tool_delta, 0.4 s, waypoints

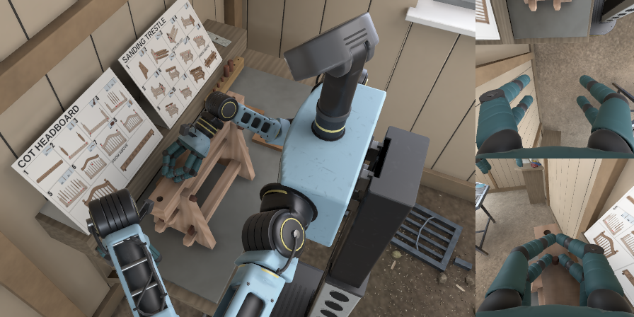R -174 870 608, -59 46 -66, -75 -1 66, 0, tips 19 -5 130, 19 8 130, -19 13 131, -19 -11 131. L -224 807 344, -9 99 5, 89 10 -45, 72, tips 19 44 131, 19 -44 131, -19 -44 131, -19 44 131. Base. Camera 1201, 0 80 60, 100 0 0

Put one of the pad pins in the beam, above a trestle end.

R500500500500500500525t500483501i500514501m500507500r500491500 L500500500500500500501t500500500i500500500m500500500r500501500
